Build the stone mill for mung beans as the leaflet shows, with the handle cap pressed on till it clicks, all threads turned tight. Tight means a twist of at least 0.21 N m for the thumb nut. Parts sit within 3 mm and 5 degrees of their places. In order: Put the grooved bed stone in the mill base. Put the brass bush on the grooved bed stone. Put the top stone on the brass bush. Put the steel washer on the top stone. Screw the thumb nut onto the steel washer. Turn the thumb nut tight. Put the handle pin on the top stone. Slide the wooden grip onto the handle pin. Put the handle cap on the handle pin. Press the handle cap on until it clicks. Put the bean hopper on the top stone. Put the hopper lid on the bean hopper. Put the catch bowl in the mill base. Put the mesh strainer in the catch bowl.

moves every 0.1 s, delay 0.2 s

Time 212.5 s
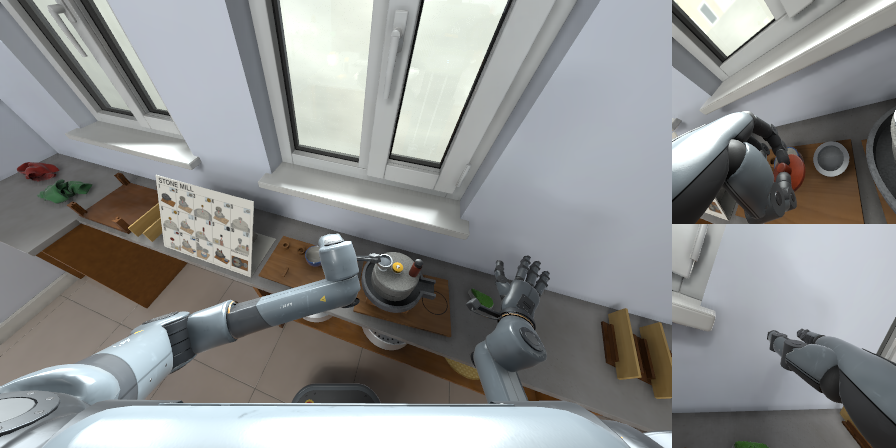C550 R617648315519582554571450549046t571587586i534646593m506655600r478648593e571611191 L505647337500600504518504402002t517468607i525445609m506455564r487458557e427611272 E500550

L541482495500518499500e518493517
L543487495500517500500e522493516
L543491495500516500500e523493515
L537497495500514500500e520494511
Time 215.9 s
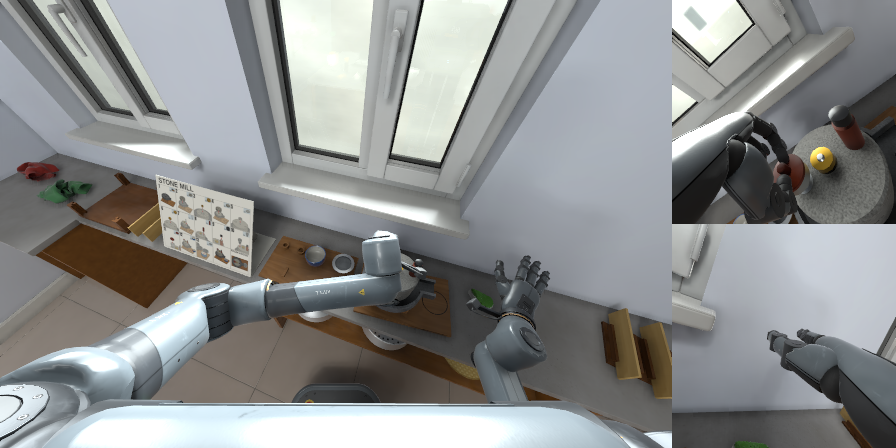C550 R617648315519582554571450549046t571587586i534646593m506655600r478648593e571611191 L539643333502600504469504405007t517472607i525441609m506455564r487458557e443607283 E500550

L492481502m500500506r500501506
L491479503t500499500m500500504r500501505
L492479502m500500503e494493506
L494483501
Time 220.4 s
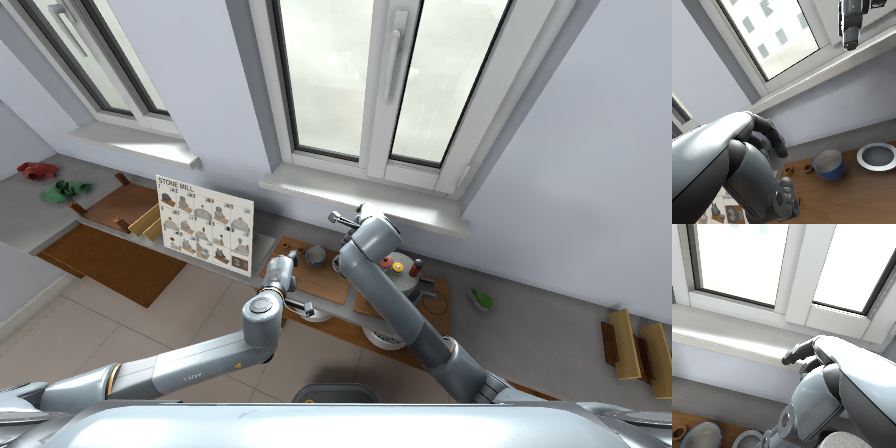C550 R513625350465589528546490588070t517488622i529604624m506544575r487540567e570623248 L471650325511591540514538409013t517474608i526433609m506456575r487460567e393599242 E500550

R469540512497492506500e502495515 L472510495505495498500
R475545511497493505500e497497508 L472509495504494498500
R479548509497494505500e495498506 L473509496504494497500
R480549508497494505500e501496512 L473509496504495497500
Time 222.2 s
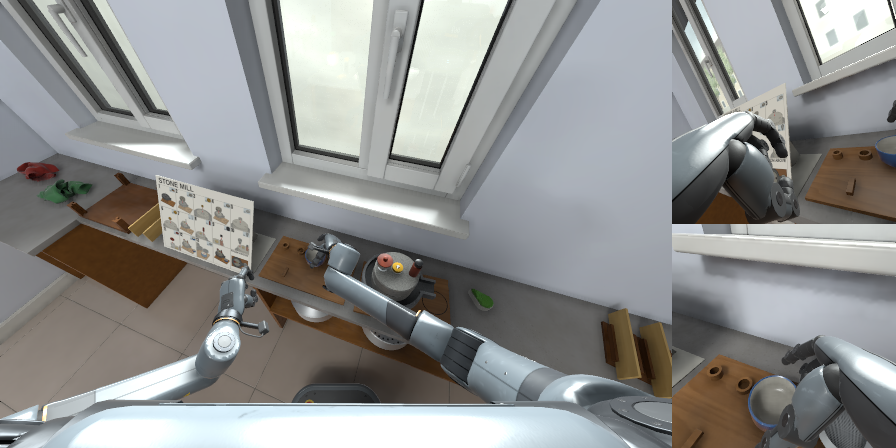C550 R485674359446584508525507597070t517488622i529604624m506544575r487540567e565618266 L441660320510582557536550421013t517474608i526433609m506456575r487460567e385588228 E500550

R501518509
R497518506
R494515503501500500500
R493511501
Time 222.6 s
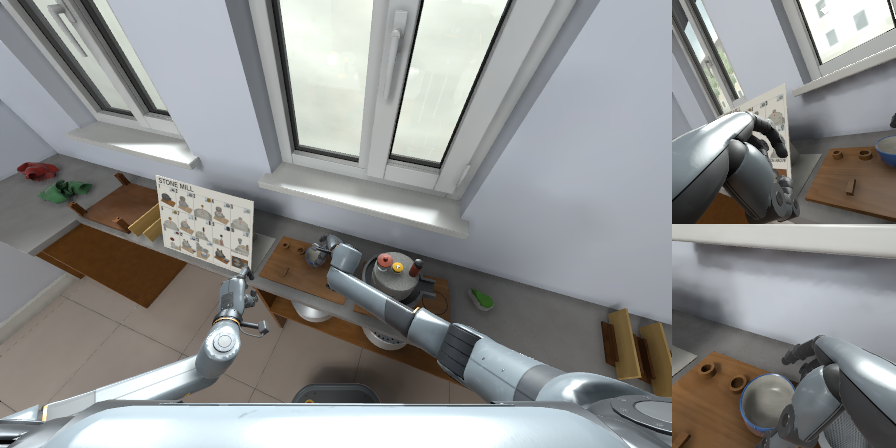C550 R487680362445583507524507597070t517488622i529604624m506544575r487540567e563617268 L441660320510582557536550421013t517474608i526433609m506456575r487460567e384588228 E500550

R495507500
hold
hold
hold
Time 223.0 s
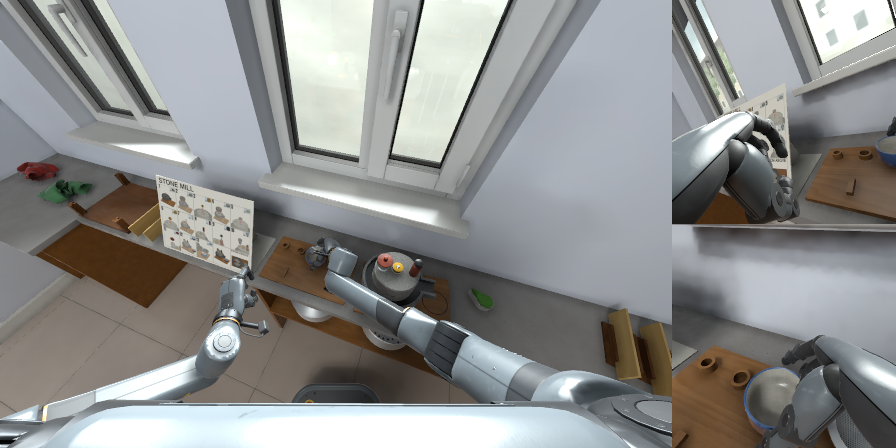C550 R484685363445583508524506597070t517488622i529604624m506544575r487540567e558617269 L441660320510582557536550421013t517474608i526433609m506456575r487460567e385588228 E500550

R500500500
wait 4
Rt500502501i500499501
Rt500511502i499491501
hold
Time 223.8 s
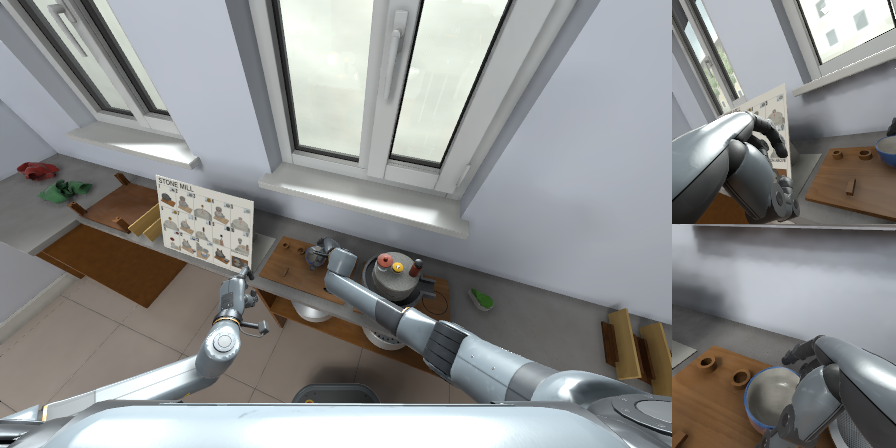C550 R484685363445583508524506597070t517488622i529604624m506544575r487540567e558617268 L441660320510582557536550421013t517474608i526433609m506456575r487460567e385588228 E500550

hold
Rt500504500i499495500
Rt500504500i499494500
Rt500504500
Rt500501500i500498500
Rt500505501i499495501m500499499r500500499
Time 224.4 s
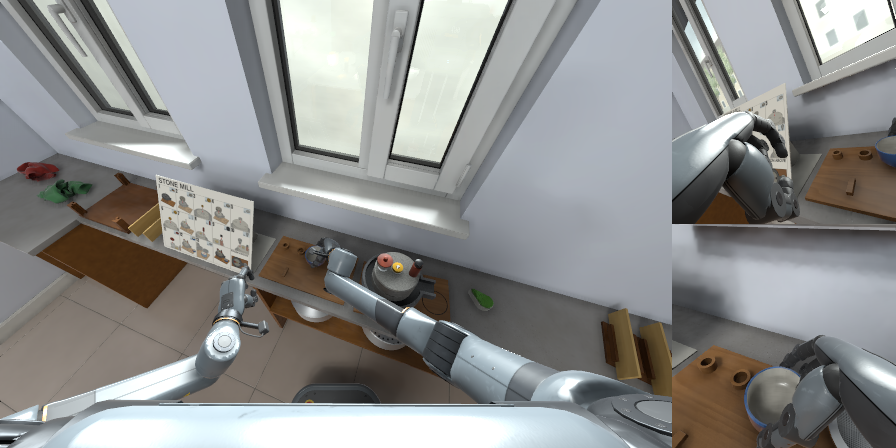C550 R484685363445583508524506597051t517500624i528592625m506544575r487540567e558617268 L441660320510582557536550421013t517474608i526433609m506456575r487460567e385588228 E500550

Rt500510501i499491501m500500497r500500497
Rt500511501i499489501m500500497
Rt501511500m500500497r500500497
Rm500500497r500500497
Rm500500497r500500497
Rt502510501m500500497r500500497
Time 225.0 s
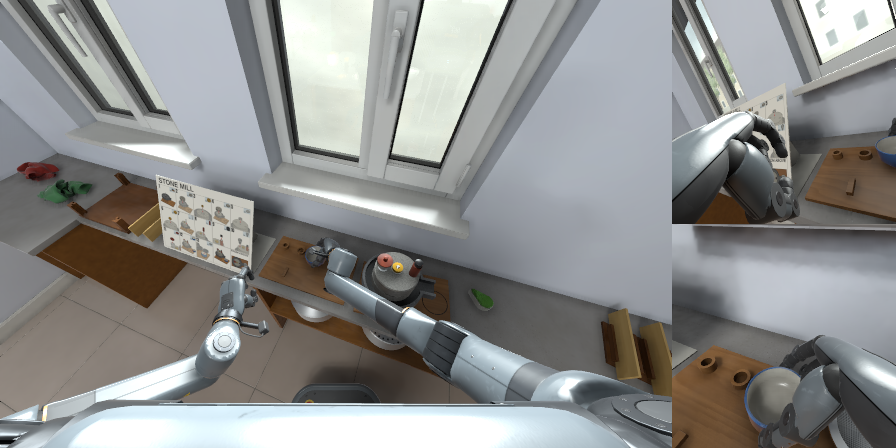C550 R484685363445583508524506597049t516501624i528591625m506544571r487540563e558617268 L441660320510582557536550421013t517474608i526433609m506456575r487460567e385588228 E500550

hold
R500497500m500500497r500501497 L500497500
R500490500e502490502 L500490500e500491500
R500482500m500500497e501481502 L500482500e500482501
R501476500m500500497r500501499e501478501 L500476500e500478501
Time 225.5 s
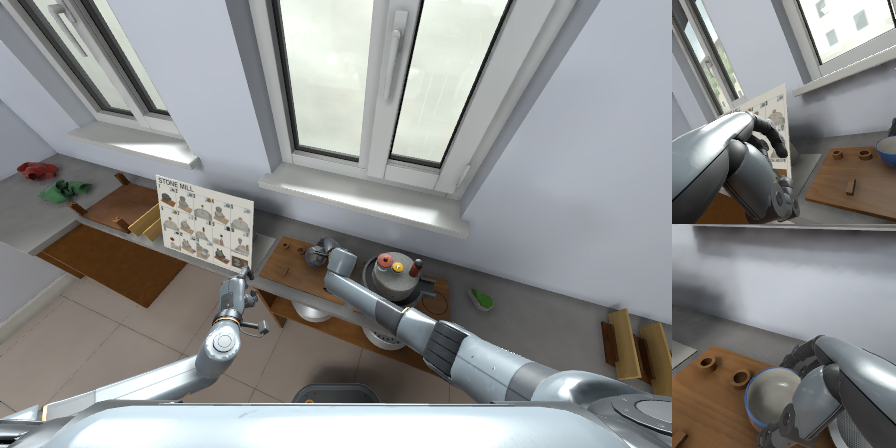C550 R484685363446583508524506597050t516501624i528591625m506544568r487540559e558617268 L441660320510582557536550421013t517474608i526433609m506456575r487460567e384587228 E500550

R501475499e503480500 L500475499e499477500
R500476500e502480500 L500477499e500479500
R500480500m500501499r500501499e500480500 L500481500e501481500
R500486500e497480500 L500486501e502484501
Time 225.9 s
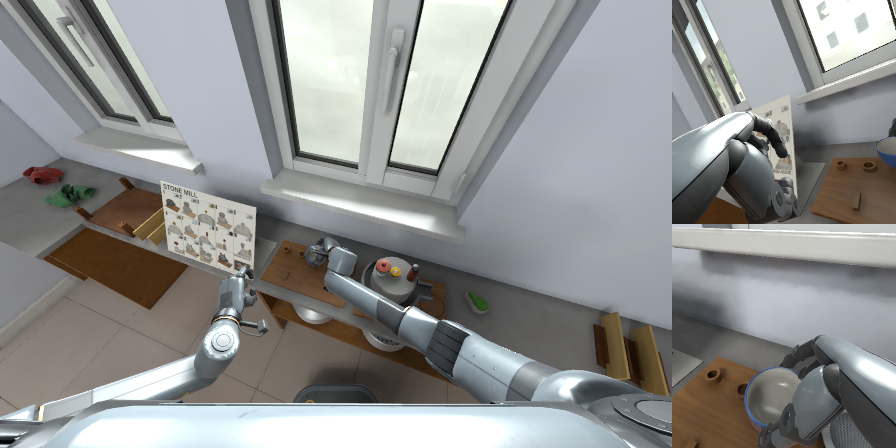C550 R484684363445583508524506597050t516501624i528591625m506544564r487542557e559617269 L441658320510582557536550421013t517474608i526433609m506456575r487460567e384587228 E500550

R500493500e496486500 L500493500e502491501
hold
hold
hold
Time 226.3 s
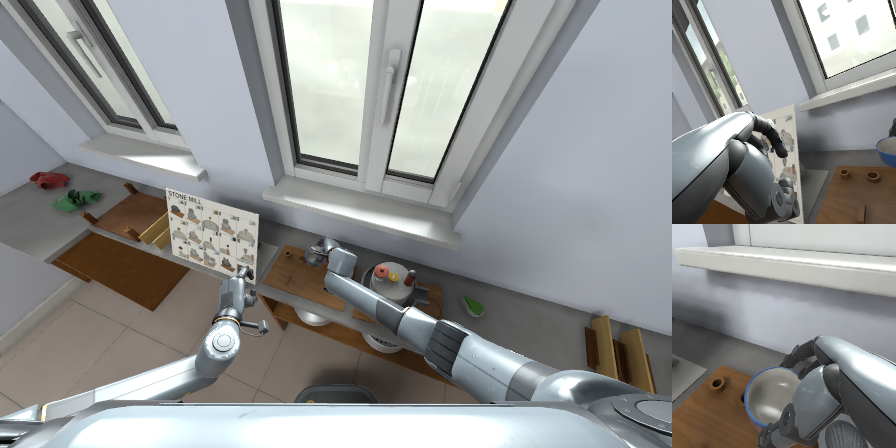C550 R484685363446583508524506597050t516501624i528591625m506545563r486543556e558616269 L440660320510582557536550421013t517474608i526433609m506456575r487460567e385588228 E500550

hold
R503495494500501500500
R507491487500502500500
R512486480500503500500
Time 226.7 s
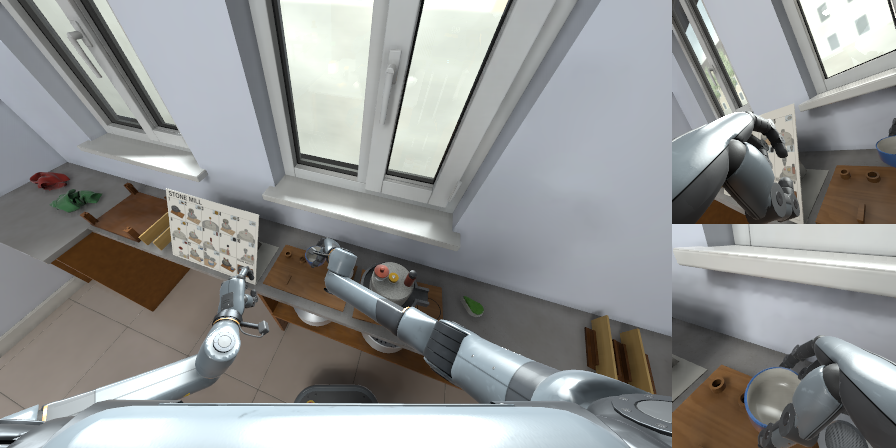C550 R484685363445583508524506597050t516501624i528591625m506545563r486543556e558616269 L441660320510582557536550421013t517474608i526433609m506456575r487460567e385588228 E500550

R515481474500504500500
R518477468500505500500
R520475464500506500500e527507466
R522475462500507500500e527504463
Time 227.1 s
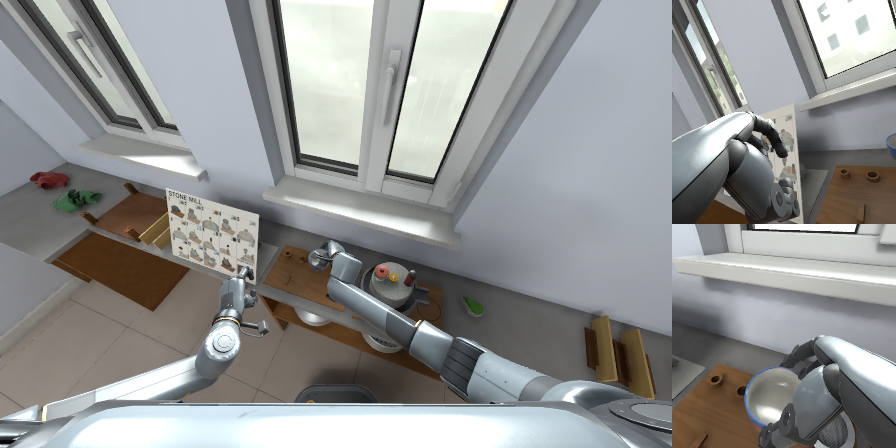C550 R489679355446583511529506596050t516501624i528591625m506545563r486543556e566620260 L441660320510582557536550421013t517474608i526433609m506456575r487460567e385588228 E500550

R523476462500506500500 L500500500500499500500
R526478461499506500500
R528480461499506500500
R529482462500506500500e523493459
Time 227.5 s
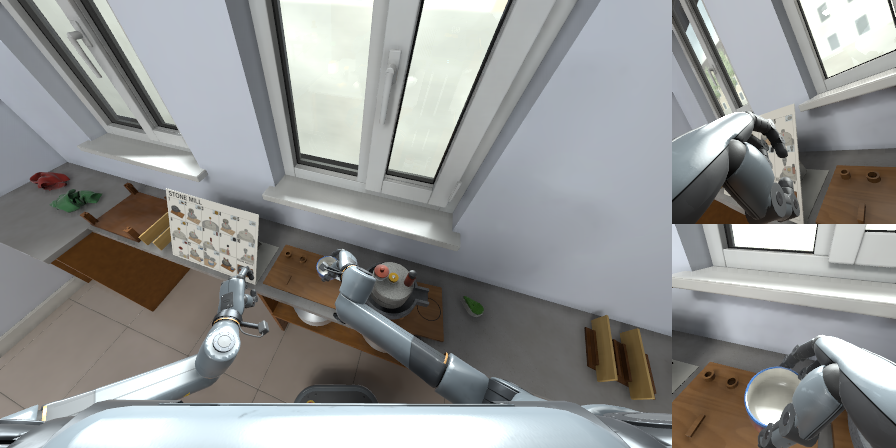C550 R499668339447583516538506592050t516501624i528591625m506545563r486543556e577622244 L440660320510582557537550422013t517474608i526433609m506456575r487460567e385588228 E500550

R530484463500506500500e523489460
R533486463500507500500e522485458
R535488464500507500500e522482457
R538491467500506500500e522478459
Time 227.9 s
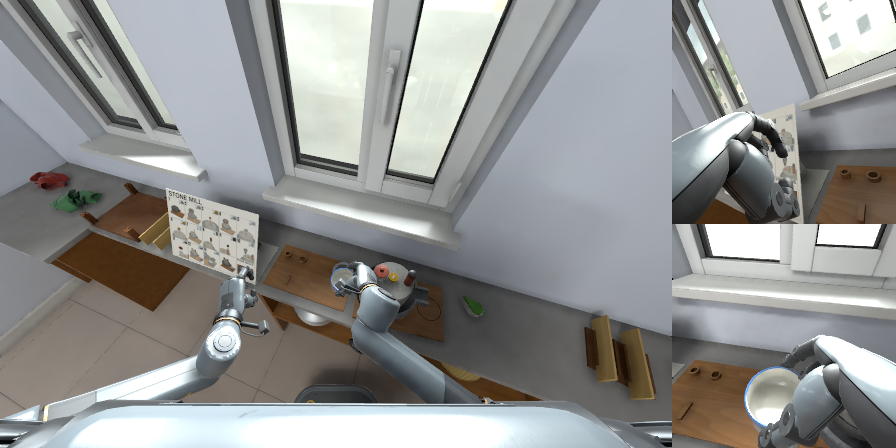C550 R512660323449583521546507588050t516501624i528591625m506545563r486543556e587619226 L440660320509582557537550422013t517474608i526433609m506456575r487460567e385588228 E500550

R541492471499507500500e522474461
R544494477499507500500e521471466
R546496483500507500500e520470471
R549498489500507500500e519470476
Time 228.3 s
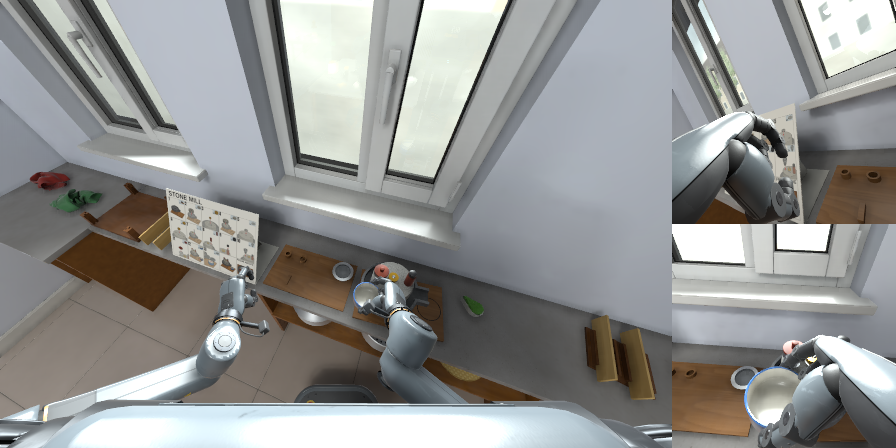C550 R529655309451584526556507583050t516501624i528591625m506545563r486543556e597609208 L440660320509582557537550422013t517474608i526433609m506456575r487460567e385588228 E500550

R550500496500507500500e516473482
R549501501500507500500e514477488
R549503503500506500500e512479492
R550504505500506499500e510482494
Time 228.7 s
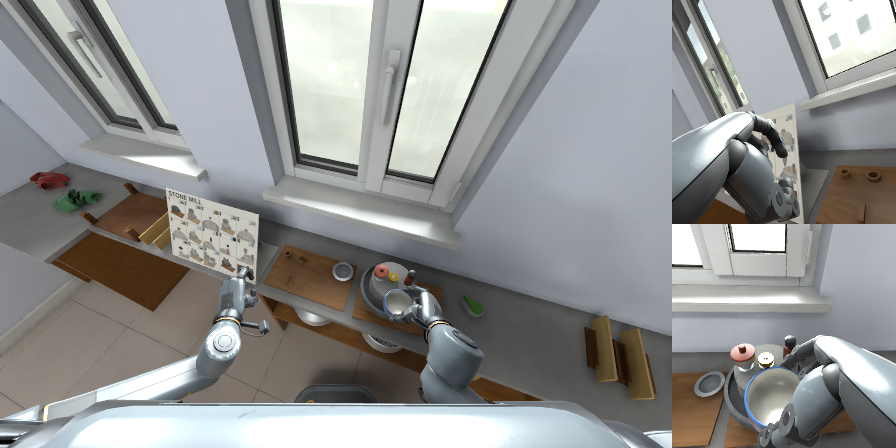C550 R551654304454583531564507576050t516501624i528591625m506545563r486543556e605596197 L440660320509582557537550422013t517474608i526433609m506456575r487460567e385588228 E500550

R550505505500507499500e508485496
R548511506500508500500e504492498
R545518507500508500500e500501500
R541526507500508499500e495510503
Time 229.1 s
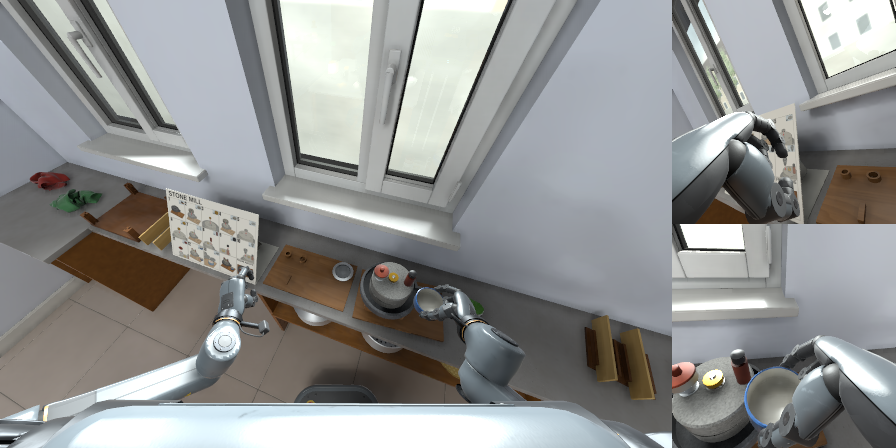C550 R573656306457584535571507570050t516501624i528591625m506545563r486543556e610588194 L440660320509582557537550422013t517474608i526433609m506456575r487460567e385588228 E500550

R536533507500507499500
R529539508500507499500
R524542508500507499500
R520544508500507500500
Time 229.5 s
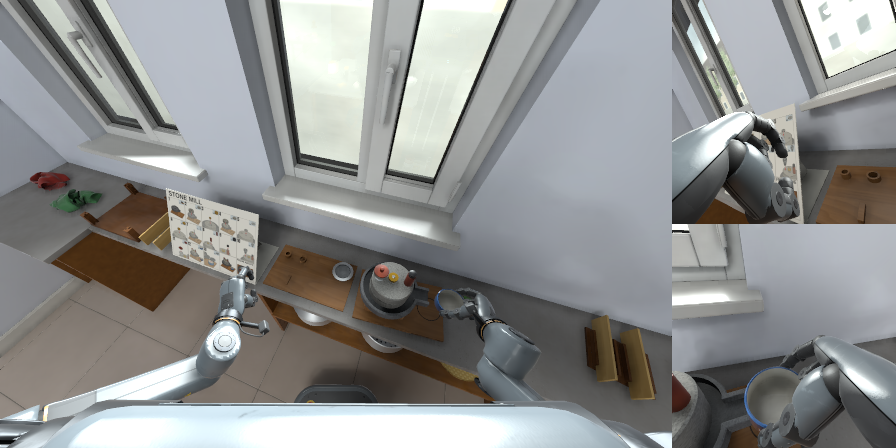C550 R591668309461584539579508561050t516501624i528591625m506545563r486543556e609591195 L440660320509582557537550422013t517474608i526433609m506456575r487460567e385588228 E500550

R516543508500506500500e478528516
R504537508500505499500e478525515
R492529507e477522512
R488520505500501500500
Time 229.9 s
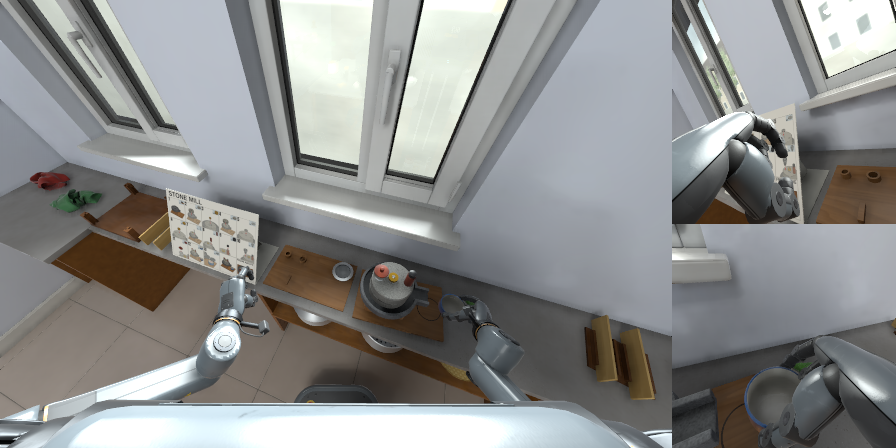C550 R601687313466584543584508553050t516501624i528591625m506545563r486543556e599604201 L440660320509582557537550422013t517474608i526433609m506456575r487460567e385588228 E500550

R489510503
R493503501
hold
hold
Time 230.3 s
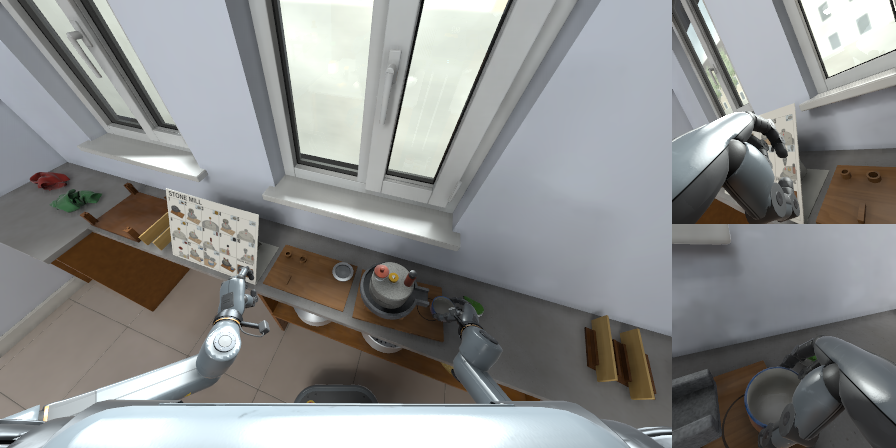C550 R597697316467584544586507551050t516501624i528591625m506545563r486543556e591612205 L441660320509582557537550422013t517474608i526433609m506456575r487460567e385588228 E500550

hold
R496501502
R492503504
R489504505
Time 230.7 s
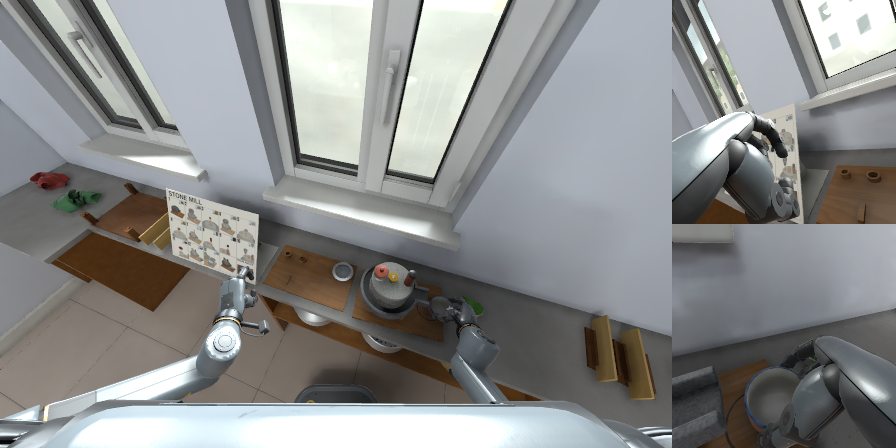C550 R596697316467584544586507551050t516501624i528591625m506545563r486543556e591612205 L440660320509582557537550422013t517474608i526433609m506456575r487460567e385588228 E500550

R488504505
R489504505
R491505504
R495505502
